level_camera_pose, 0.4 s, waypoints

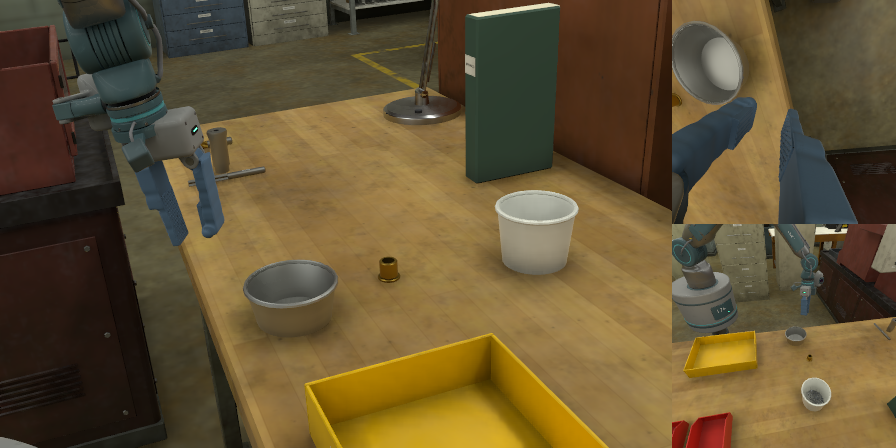R -217 383 839, 16 99 4, -97 15 20, 31. Camera 491, -3 42 91, 100 7 0
R446596460516599504403515520031

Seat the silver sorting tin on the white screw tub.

R457593456515599500405515527031
